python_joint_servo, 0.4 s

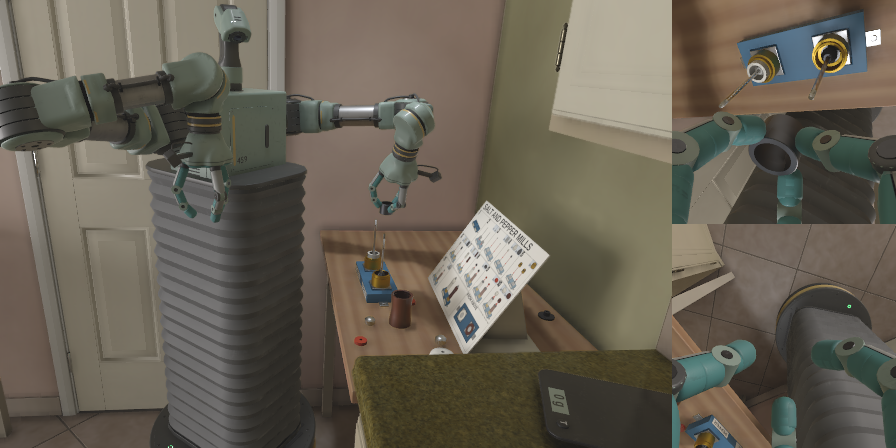R joints 119 74 -95 137 -111 125 39, 298 -326 326, 0 -1 -100, -95 31 0, 43, tips 0 -30 147, 26 14 146, -26 15 146. L joints 95 25 -90 95 -127 141 -18, 437 149 260, -31 21 -93, 76 -53 -37, 28, tips 0 17 143, 23 -9 146, -23 -8 146. Torso joints 435. Base. Camera 974 -906 605, -52 79 -33, 83 56 4
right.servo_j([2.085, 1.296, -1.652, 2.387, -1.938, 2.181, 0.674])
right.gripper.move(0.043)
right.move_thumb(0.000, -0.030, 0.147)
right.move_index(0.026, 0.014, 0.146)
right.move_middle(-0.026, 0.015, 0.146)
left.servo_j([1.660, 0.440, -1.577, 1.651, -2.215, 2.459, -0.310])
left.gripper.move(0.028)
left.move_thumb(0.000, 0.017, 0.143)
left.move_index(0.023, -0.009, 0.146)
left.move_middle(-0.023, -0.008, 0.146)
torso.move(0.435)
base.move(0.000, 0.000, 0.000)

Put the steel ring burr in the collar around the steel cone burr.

right.servo_j([2.088, 1.297, -1.648, 2.394, -1.934, 2.182, 0.681])
right.move_thumb(0.000, -0.030, 0.146)
right.move_index(0.026, 0.015, 0.146)
left.servo_j([1.665, 0.440, -1.581, 1.660, -2.216, 2.461, -0.312])
left.gripper.move(0.014)
left.move_index(0.011, -0.006, 0.142)
left.move_middle(-0.011, -0.006, 0.142)
base.move(0.001, -0.001, -0.002)
